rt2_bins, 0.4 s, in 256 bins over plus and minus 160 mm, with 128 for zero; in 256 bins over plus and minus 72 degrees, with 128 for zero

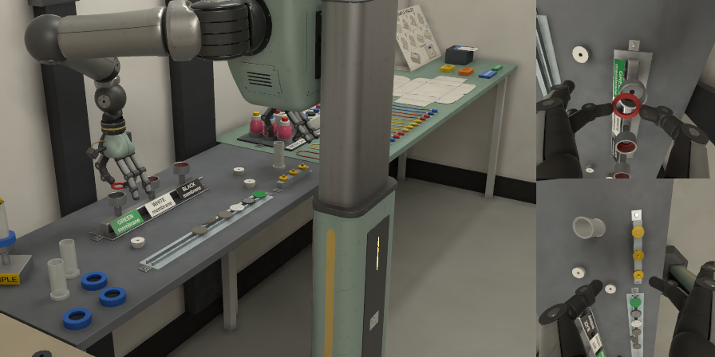R 311 -375 142, 0 0 -100, -100 0 0, 65, tips 0 -42 141, 23 102 130, 0 41 142, -23 102 130. L 488 136 122, 0 0 -100, 100 0 0, 33, tips 0 27 129, 23 -78 145, 0 -24 131, -23 -79 144. Base. Camera -738 1305 806, 51 -77 -38, -84 -55 -1

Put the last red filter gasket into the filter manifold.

0 128 128 128 128 128 128 121 128 128 128 128 128 128 128 128 128 128 128 128 136 129 114 128 128 128 219 128 128 128 128 128 128 128 128 128 128 128 128 128 128 128
